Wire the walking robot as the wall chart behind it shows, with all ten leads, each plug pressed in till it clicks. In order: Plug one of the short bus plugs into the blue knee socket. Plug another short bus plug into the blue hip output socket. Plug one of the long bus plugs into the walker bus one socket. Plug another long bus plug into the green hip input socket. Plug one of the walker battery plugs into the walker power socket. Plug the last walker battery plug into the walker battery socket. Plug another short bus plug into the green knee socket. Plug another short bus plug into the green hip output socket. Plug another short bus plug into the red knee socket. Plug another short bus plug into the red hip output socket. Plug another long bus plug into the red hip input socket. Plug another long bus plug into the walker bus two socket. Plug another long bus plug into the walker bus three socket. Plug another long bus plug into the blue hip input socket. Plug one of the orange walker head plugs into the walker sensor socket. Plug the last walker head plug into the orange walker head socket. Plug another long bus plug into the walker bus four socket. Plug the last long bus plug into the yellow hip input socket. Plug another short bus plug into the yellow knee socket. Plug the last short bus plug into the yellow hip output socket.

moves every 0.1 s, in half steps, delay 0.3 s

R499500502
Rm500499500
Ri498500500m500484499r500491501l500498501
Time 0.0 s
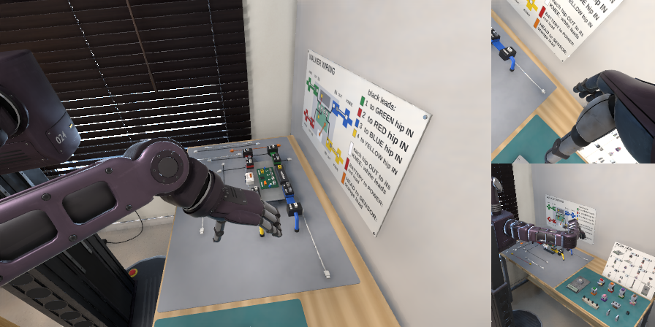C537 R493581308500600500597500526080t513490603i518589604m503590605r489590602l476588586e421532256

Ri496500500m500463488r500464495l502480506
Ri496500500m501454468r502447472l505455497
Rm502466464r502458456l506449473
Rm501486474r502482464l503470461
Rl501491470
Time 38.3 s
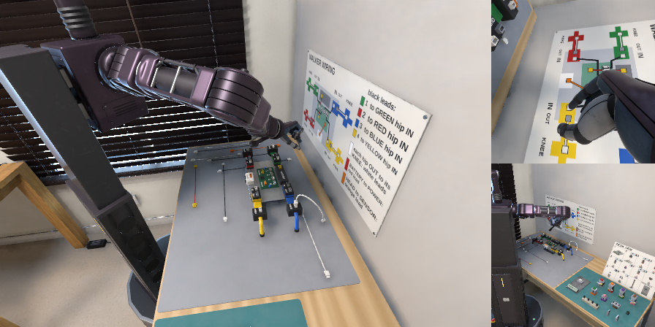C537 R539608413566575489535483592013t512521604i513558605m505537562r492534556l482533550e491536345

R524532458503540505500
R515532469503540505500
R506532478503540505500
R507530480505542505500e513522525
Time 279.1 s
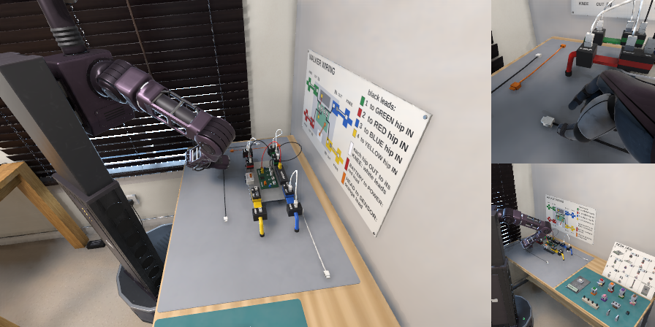C537 R460651454491577564599500514013t512521605i512557605m505536563r492533555l482532550e472575382

hold
hold
R498504507500502500500
R497510511
R494516518498504501500
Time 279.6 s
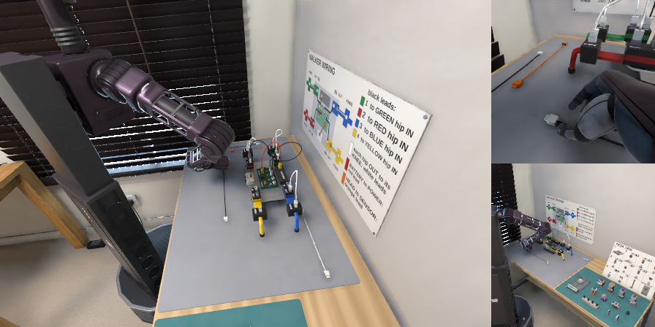C537 R460653455491576564599500514013t512521605i512557605m505536563r492533555l482532550e472578383

R495518520498504501500
R496518522498504501500
R498516517
R497512513
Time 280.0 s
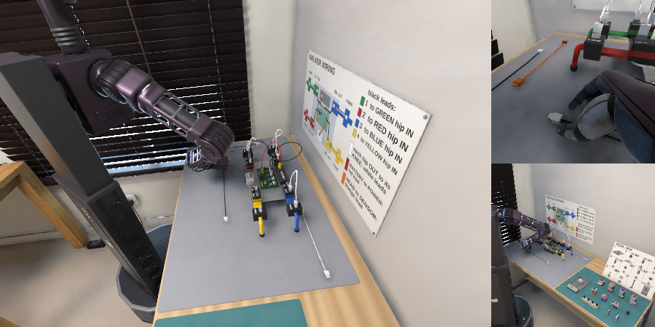C537 R460655457492577564599500512013t512521605i512557605m505536563r492533555l482532550e471580385

R498508509
R498504507
Rt500500499
hold
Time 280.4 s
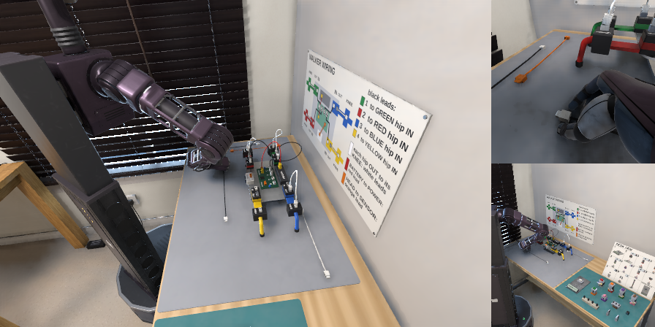C537 R459658460493577563599501510012t512521605i512557605m505536563r492533555l482532550e470583388

Rt500505500i500496501
Rt500504500i500496500
Rt500504500i501495500
Rt500504500i501493500
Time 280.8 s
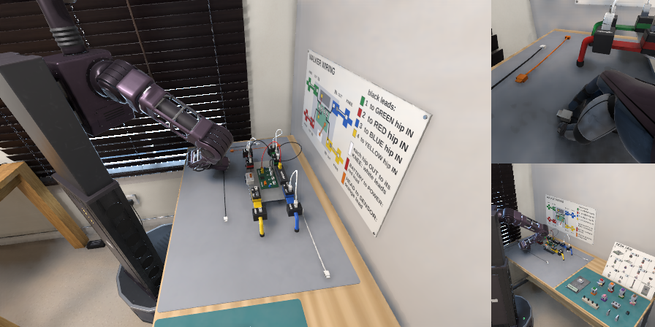C537 R459658461493577563599501510012t513522604i512556605m505536563r492533555l482532550e470584389

hold
Rt499504500i500494500
Rt500505500i501492499
Rt500501500i501494499
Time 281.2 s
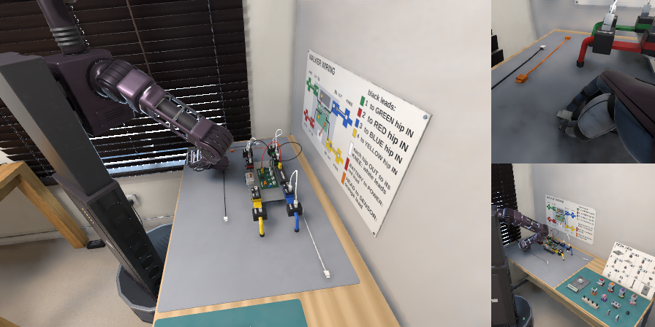C537 R459658461493577563599500510005t513526605i513551606m505536563r492533555l482532550e470584389

Rt501509497i502489496m500500499r500501499l500501499
Rt501517493i503482492m500500497r500500498l501500498
Rt502522491i504478490r500500497l501500498
Rm500500497l501500498
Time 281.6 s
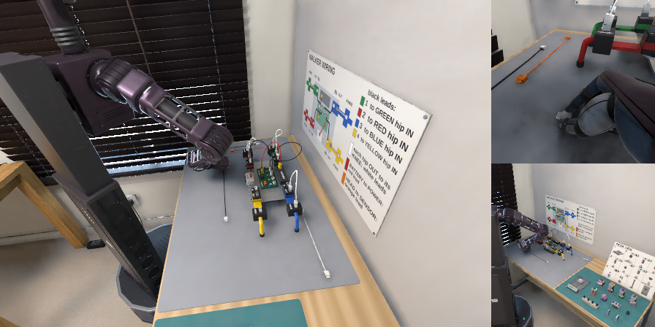C537 R459658461493577563599500510003t513527605i514549607m505536563r492533555l482532550e470584389

Rm500500497r500500498l500500498
Rt502521492r500500498l500500498
Rm500500497r500500498l500500498
hold
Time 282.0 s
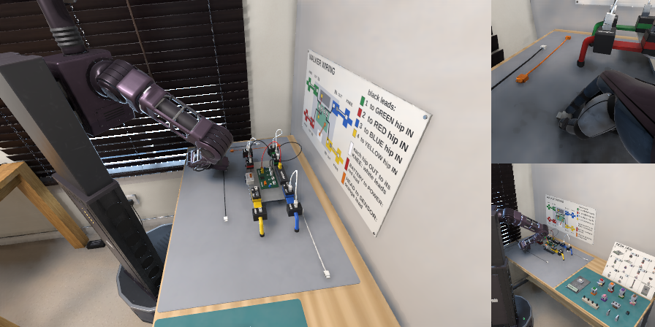C537 R459658461493577563599501510001t513528604i513548606m505537558r492533551l482533546e470584389

R500494500499498498500i504480491m500500497r500500498l500501498
R504476499498496494500
R508458500495492489500t501518493i503483492m500500498r500501498
R512450499493486481500t500512496i502489496m500501498l500501499
R516448498492482477500t501510497i500491496
R520446499491478473500t504510497i497490496r499501499
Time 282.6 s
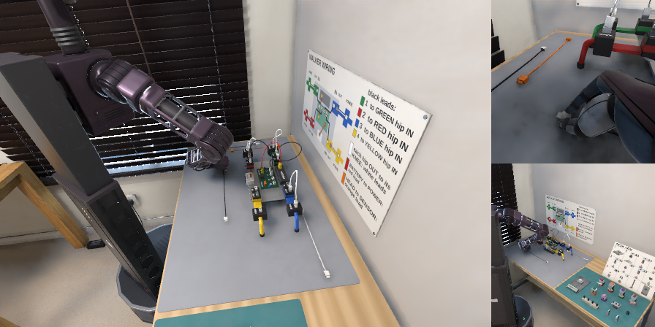C537 R460656461493577563599499512001t513528604i513548606m505537555r492533549l482534544e470583388

R520450499490476472500l500501499
R520452499492476471500
R522452498494476471500
R522454498494476471500t501510497r500501500
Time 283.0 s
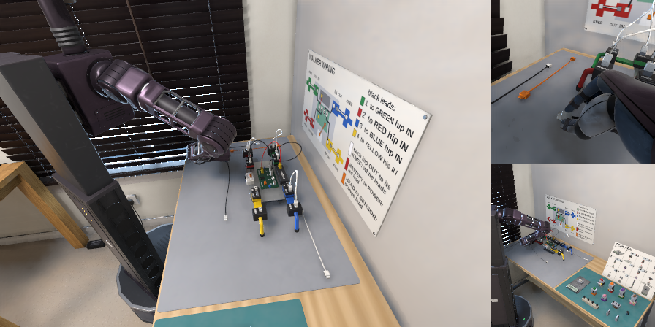C537 R463646460498582558596485524002t512528604i514549606m505538553r492534548l482535543e473576385

R522456496492474471500
R522458496492474471500
R521458494494474471500
R519458493494474471500
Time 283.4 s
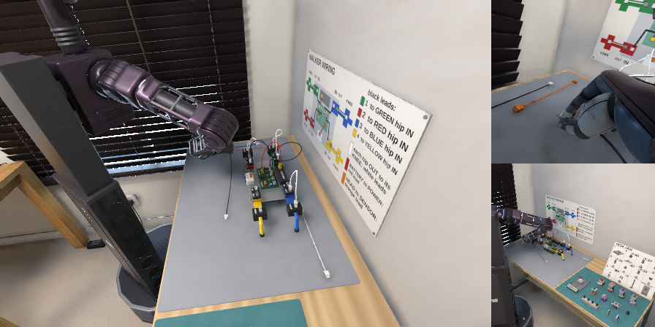C537 R468636459506584554586468540002t514528604i513549606m505538553r491535547l482535543e475568381

R520458490494474471500
R520460489493476473500
R521460484492476471500
R520460482490476472500
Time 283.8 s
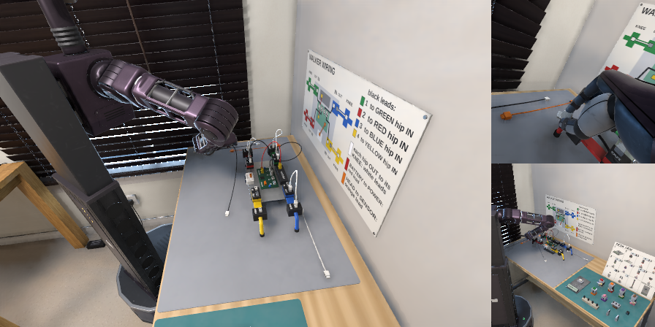C537 R473627458515585551566453558002t514528604i513549606m505538553r491536547l482535542e476557375

R519460476490478470500
R517464471488480470500
R514468461484482471500
R512472453480488472500
